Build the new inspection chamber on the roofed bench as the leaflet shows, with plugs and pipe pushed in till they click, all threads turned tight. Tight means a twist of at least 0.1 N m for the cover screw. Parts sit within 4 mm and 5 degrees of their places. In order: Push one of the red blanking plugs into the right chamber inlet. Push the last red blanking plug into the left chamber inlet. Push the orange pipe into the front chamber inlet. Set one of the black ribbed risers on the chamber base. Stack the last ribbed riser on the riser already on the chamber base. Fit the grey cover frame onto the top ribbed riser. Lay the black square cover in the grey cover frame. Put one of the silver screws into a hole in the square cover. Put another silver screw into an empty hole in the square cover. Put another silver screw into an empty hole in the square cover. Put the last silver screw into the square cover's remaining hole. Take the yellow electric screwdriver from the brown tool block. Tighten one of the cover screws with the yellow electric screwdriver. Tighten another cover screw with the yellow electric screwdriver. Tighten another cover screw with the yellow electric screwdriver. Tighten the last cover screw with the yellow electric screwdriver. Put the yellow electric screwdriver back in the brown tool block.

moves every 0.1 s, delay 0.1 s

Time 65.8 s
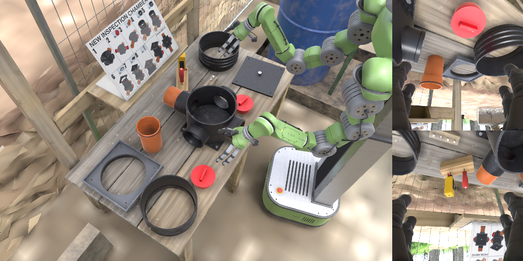C556 R539768558441579515475500403126t518426647i518574647m482574647r482426647e626774529 L530797422439579507489500401126t518574647i518426647m482426647r482574647e636785418

hold
hold
R502498500
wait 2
R502501499
R505508497500497500500t500506500i500494500m500494500r500506500
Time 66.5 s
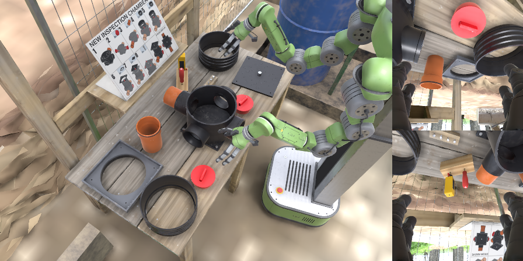C556 R539768558440579515475500403126t518426647i518574647m482574647r482426647e626774529 L530797422439579507489500401126t518574647i518426647m482426647r482574647e636785418

R509517494500494501500t500512500i500488500m500488500r500512500
R514527492500491502500t500511500i500489500m500489500r500511500
R518536489500489503500t500509499i500489499m500489499r500511499
R521542487499486503500t500506500i500489500m500489500r500511500
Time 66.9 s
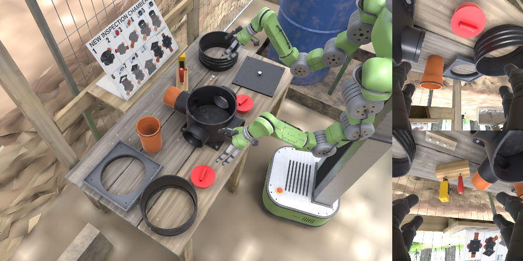C556 R543776555438578510484500401108t518438647i518562647m482562647r482438647e633779528 L530798422439579507489500401126t518574647i518426647m482426647r482574647e636785418

R523546487499485503500t500505500i500489500m500489500r500511500
R523547486500485503500t500506500i500488500m500488500r500512500
R522548486500485503500t500507500i500489500m500489500r500511500
R522548486499484503500t500508500i500489500m500489500r500511500
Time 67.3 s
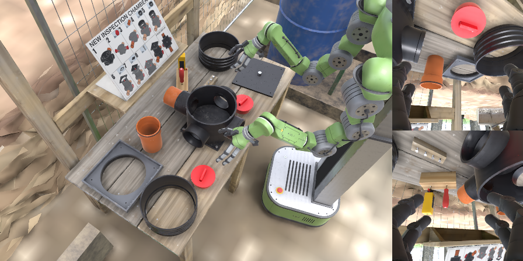C556 R552796549434575496505499400087t518446647i518548647m482548647r482452647e650788523 L530797422439579507489500401126t518574647i518426647m482426647r482574647e636785418

R522547486499484504500t500508500i500488500m500488500r500512500
R523547486500485504500t500509500i500488500m500488500r500512500
R523547486500485503500t500509500i500495500m500495500r500505500
R522547486500484503500t500509500i500495500m500495500r500505500
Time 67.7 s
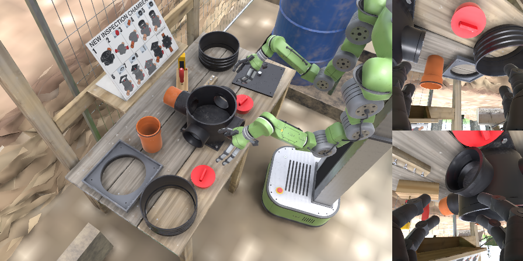C556 R561816542433572480527499404063t518456647i518535647m482535647r482465647e664792517 L530797422439579507489500401126t518574647i518426647m482426647r482574647e636785418

R521546487500485503500t500511500i500497500r500503500
R519542488500487503500t500504499i500491498m500491498r500509498
R517535489500489502500t500517496i500471491m500471491r500529491
R513526492500491502500t500503500i500501500m500501500r500499500
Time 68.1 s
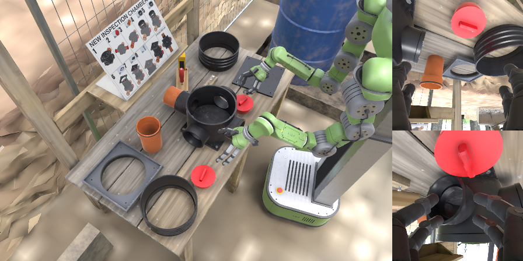C556 R569834537436569467546500411046t518466646i518528646m482528646r482472646e671793513 L530797422439579507489500401126t518574647i518426647m482426647r482574647e636785418

R509517495500494501500i500508502m500508502r500492502
R505508498
R502502499500499500500
hold
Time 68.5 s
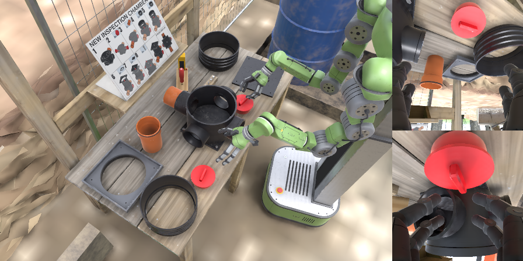C556 R572840535438568462552500415044t518469646i518530646m482530646r482470646e672793512 L530797422439579507489500401126t518574647i518426647m482426647r482574647e636785418

hold
R498507498
R495515495
R494520494
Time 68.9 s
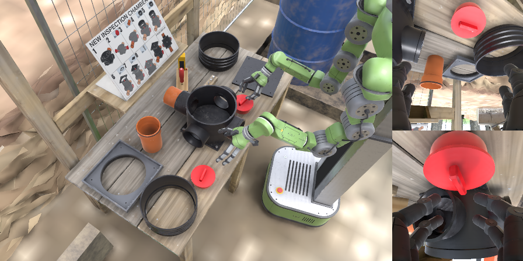C556 R571842534438568462553500415046t518469647i518531647m482531647r482469647e672793512 L530797422439579507489500401126t518574647i518426647m482426647r482574647e636785418

R494520494
R494517494
R496513495
R498508498
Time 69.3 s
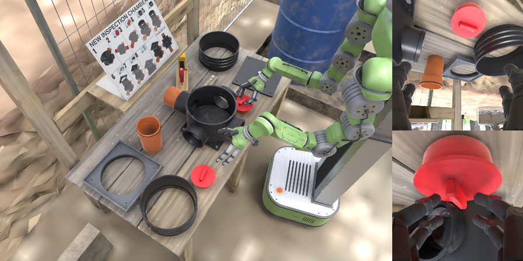C556 R568850532438568461553500415046t518469647i518531647m482531647r482469647e670793513 L530797422439579507489500401126t518574647i518426647m482426647r482574647e636785418

hold
hold
Rt500503500i500498500m500497500r500503500
Rt500508500i500492500m500492500r500508500
Rt500512500i500488500m500488500r500512500
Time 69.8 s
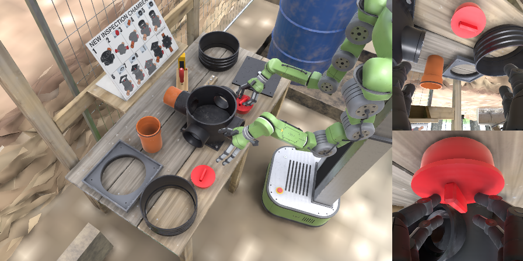C556 R568851531438568461553500415046t518470647i518531646m482531647r482470647e670793514 L530797422439579507489500401126t518574647i518426647m482426647r482574647e636785418

Rt500512500m500488500r500512500
Rt500512500i500488500m500488500r500512500
Rt500505500i500487500m500495500r500505500
R501501500t500505500i500487500m500495500r500505500
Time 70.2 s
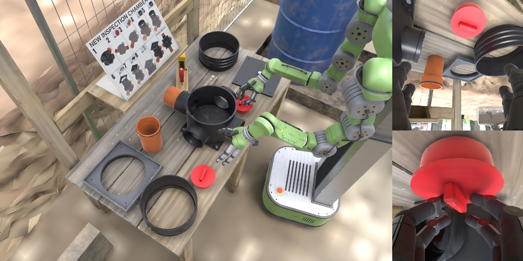C556 R568851531438568461553500415024t518484647i518524647m482517647r482483647e670793514 L530797422439579507489500401126t518574647i518426647m482426647r482574647e636785418

Rt500507497i500488496m500490496r500510496
Rt500523488i500469483m500469483r500531483
Rt500533478i500457468m500457467r500543467
Rt500531480i500461472m500465473r500534473
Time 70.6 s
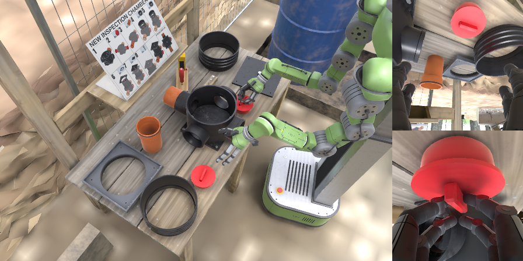C556 R568852531438568461553500415010t518488646i518514646m482506643r482494643e670793514 L530798422439579507489500401126t518574647i518426647m482426647r482574647e636785418

Ri500461474m500466475r500534475
R501498500t500525486i500467480m500472482r500528482
R501491500t500519491i500475487m500479489r500521489
R501482500t500514494i500482492m500485494r500514494
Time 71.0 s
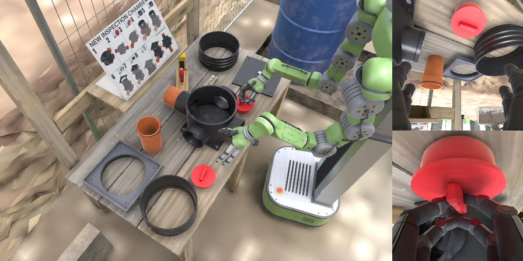C556 R568852531438568462553500415008t518490645i518513645m482505642r482495642e670793514 L530797422439579507489500401126t518574647i518426647m482426647r482574647e636785418

R502477499499501500500m500485493r500515493
R505476498497502500500m500486493r500514493
R510481497495503499500t500516492i500478489m500483490r500518490
R514487496493505499500t500517492i500476488m500481489r500520489
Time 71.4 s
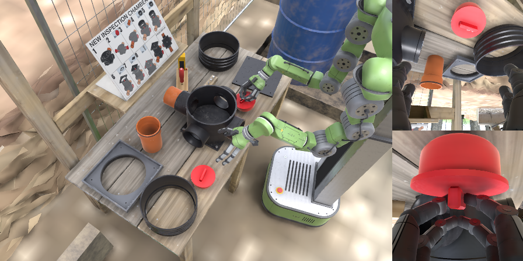C556 R569844531438568461551498414009t519490645i518515645m482505644r482494643e672793512 L530797422439579507489500401126t518574647i518426647m482426647r482574647e636785418

R517491495491506499500t500519490i500474486m500479487r500522487
R520494494489507498500t500520490i500472485m500477486r500524486
R520495494489507498500t499521488i500470483m500475484r500525484
R519495494489507498500t499522488i500469483m500474484r500526484
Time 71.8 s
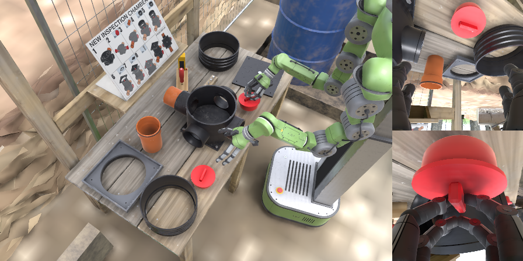C556 R576839529436565459544487411008t519490645i518514645m482505643r482495643e677793508 L530797422439579507489500401126t518574647i518426647m482426647r482574647e636785418

R519496495490507499500t499521489i500470484m500476485r500525485
R518496495491506499500t500520490i500471485m500476486r500524486
R514497496493505499500i500473486m500477487r500523487
R510497497495503499500
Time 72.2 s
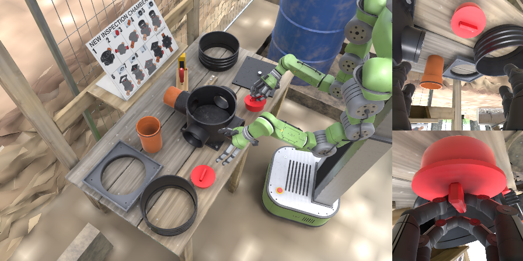C556 R583838527433560456534473410008t518491645i518515645m482505643r482495643e683792503 L530797422439579507489500401126t518574647i518426647m482426647r482574647e636785418

R506498498497502499500t500518491i500475487m500480488r500521488
Rt500516492i500477489m500481490r500519490
Rt500515493i500479490m500483491r500517491
Rt500514494i500480491m500484492r500516492
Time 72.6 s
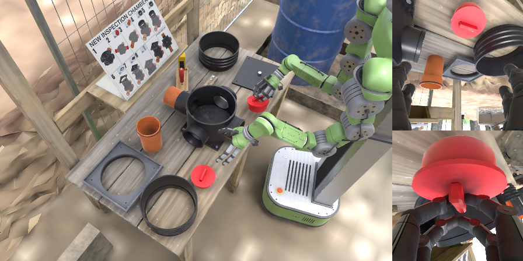C556 R586837526432559456531468410008t519491645i518515646m482505644r482495644e684791501 L530797422439579507489500401126t518574647i518426647m482426647r482574647e636785418

R500498501t500513494i500481492m500486492r500515492
R498493504497501500500i500482492m500486493r500514493
R495485508493503501500t500512495i500484493m500488494r500512494
R492477513490505501500t500511495i500485494m500489495r500511495
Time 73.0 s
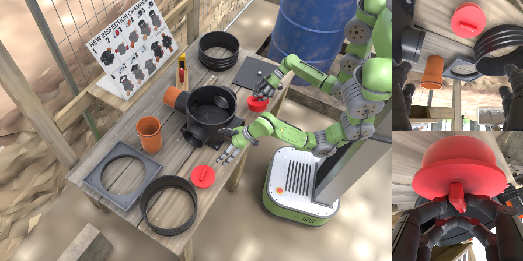C556 R585836527432558455530467411009t519490646i518515646m482505644r482495644e683792502 L530797422439579507489500401126t518574647i518426647m482426647r482574647e636785418

R490471517487507501500t500510495i500486494m500490495r500510495
R488466520485508501500t499509496i500487495m500491496r500509496
R487464520484509500500i500488495m500492496r500508496
R487465520484509500500t500508497i500487495
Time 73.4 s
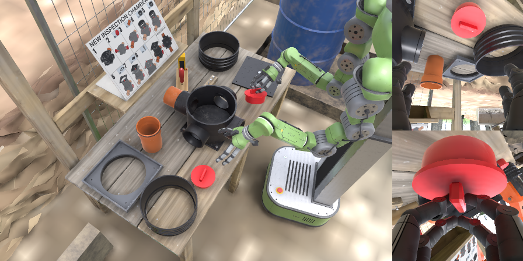C556 R581825533427549453523452415009t519490646i518516646m482506644r482494644e678792506 L530797422439579507489500401126t518574647i518426647m482426647r482574647e636785418

R487469520483509501500
R488475520483509501500
R489481520484509501500
R490488519484510500500t500507497i500489496m500493497r500507497
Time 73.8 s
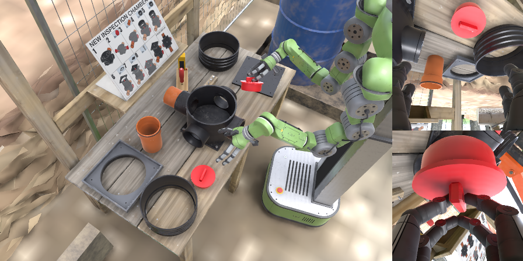C556 R575812542420537452512433427009t519490646i518516646m482506644r482494644e673792512 L530797422439579507489500401126t518574647i518426647m482426647r482574647e636785418

R490495518484510500500i500490496m500494497r500506497
R491501517484510500500
R492508516484510500500m500495497
R493515516484510500500
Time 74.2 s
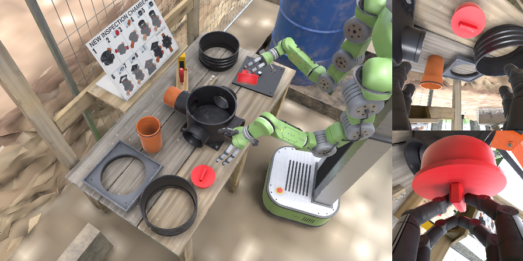C556 R570809550414527456503418443010t519490646i518516646m482506644r482494644e670792515 L530797422439579507489500401126t518574647i518426647m482426647r482574647e636785418

R494520515484510499500i501488496m500493497r500507497
R495527514484511499500t500509496i501486495m500491496r500508496
R496532513485511499500i501485494m500490496r500509496
R496538513485511498500t500510496i501485494m500490496r500510496
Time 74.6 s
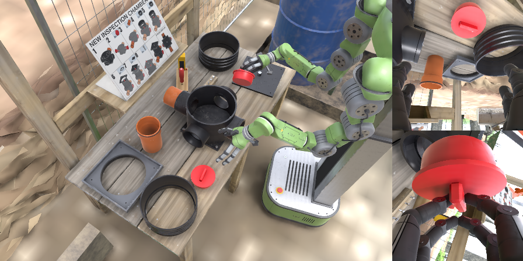C556 R567817556409518464496407464010t519490646i518516646m482506644r482494644e669792517 L530797422439579507489500401126t518574647i518426647m482426647r482574647e636785418

R496539513485511498500i501485494
R496540513485510498500i501487495m500491496r500509496
R496539512485510498500t500508497i501489496m500493497r500507497
R495535508486510498500t500506497i501491497m500495498r500505498
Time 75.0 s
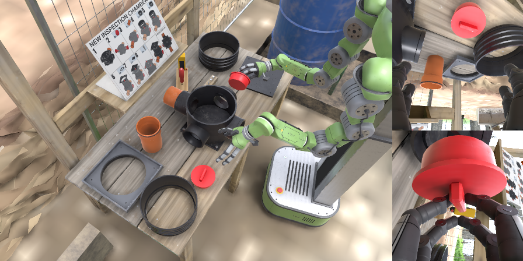C556 R565833562404513474490401487009t519490646i518516646m482506644r482494644e666792522 L530797422439579507489500401126t518574647i518426647m482426647r482574647e636785418

R493530501488508498500t500505498i501493498m500496499r500503499
R488521490492506499500t500504498i501495498m500498499r500502499
R485513482495504499500i501495498m500499499r500501499
R486506479t500503499i501496499m500499500r500501500
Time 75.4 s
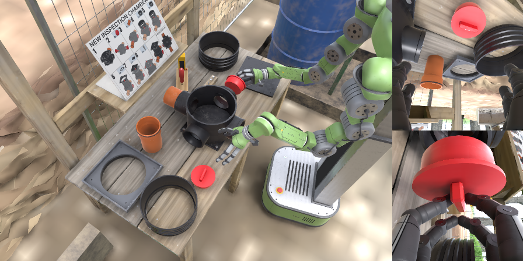C556 R561846564402511483488401505010t519490646i518516647m482507645r482494645e660791527 L530797422439579507489500401126t518574647i518426647m482426647r482574647e636785418

R490501483t500504499i501493497m500498499r500502499
R495499490t500507497i501488495m500493497r500506497
Rt500506497i501489495m500494497r500506497
Rt500505498i501493498m500496499r500504499
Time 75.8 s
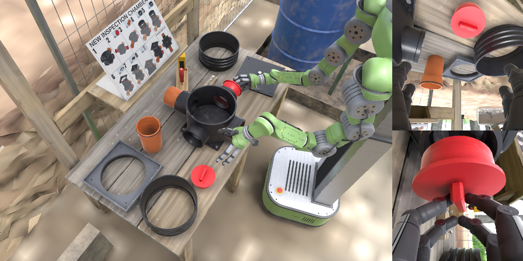C556 R557848557402511484487401507010t519490646i518516646m482507645r482494645e660791525 L530797422439579507489500401126t518574647i518426647m482426647r482574647e636785418

Rt500506498i501491497m500496498r500504498
R500499499t500509496i501487495m500491496r500509496
R497499495498499502500i501487495m500492496r500508496
R493499491496499503500t500507497i501490496m500493497r500507497
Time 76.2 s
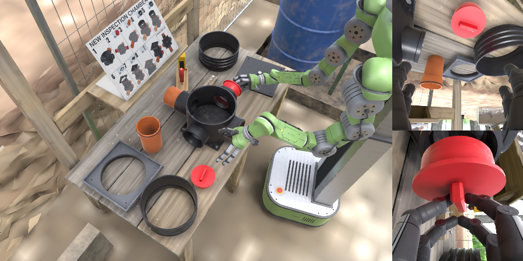C556 R556848557402511484487401507010t518490646i518516646m482506644r482494644e660791525 L530797422439579507489500401126t518574647i518426647m482426647r482574647e636785418

R491499489i501491497m500495498r500505498
R492499487t500506498i501491497
R493499487i501491497
R495499489i501491497
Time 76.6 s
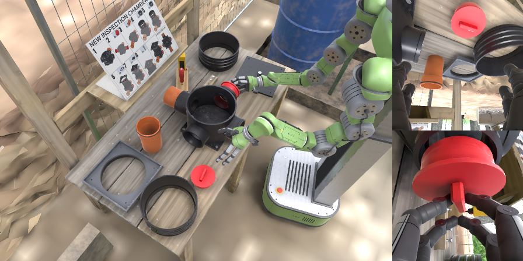C556 R553847553402508483490401510010t518490646i518516646m482506644r482494644e658790525 L530797422439579507489500401126t518574647i518426647m482426647r482574647e636785418

R497499493t500505499i501493498m500497499r500503499
Rt500503499i501494498m500498499r500502499
Rt500503499i501495499m500499500r500501500
Rt500502499i501496499m500501500r500500501
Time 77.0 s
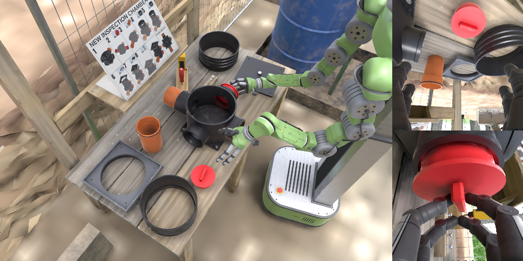C556 R551847549402508483490401510010t518491646i518517647m482506645r482494645e658791524 L530797422439579507489500401126t518574647i518426647m482426647r482574647e636785418

R501499499i501497499m500501501r500499501
R499499495t500501499i501498499m500502500r500499500
R495499490i501498499r500498500
R494499488m500501500
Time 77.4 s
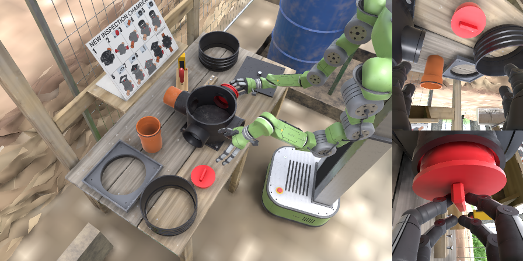C556 R551847549402508483490401510011t518490646i518517647m482508645r482492646e658791524 L530797422439579507489500401126t518574647i518426647m482426647r482574647e636785418

R494499489t500502500i501495499m500499500r500501500
R495499491t500505498i501489496m500494498r500506497
R495499492i501491497m500495498r500505498
R494499491i500492497
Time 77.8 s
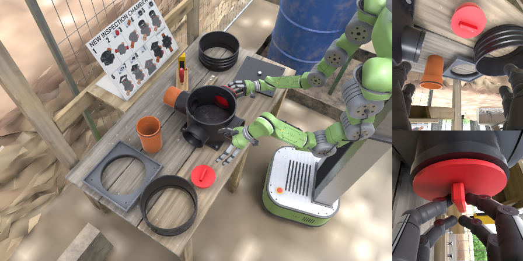C556 R548847545402508484490401511011t518490646i518517647m482507645r482493645e658791522 L530797422439579507489500401126t518574647i518426647m482426647r482574647e636785418

R494499490t501504499m500496499r500504499
R494499490t501507497i500488496m500493497r500507497
Rt501511496i500483494m500488495r500512495
Ri500481494m500487494r500513494
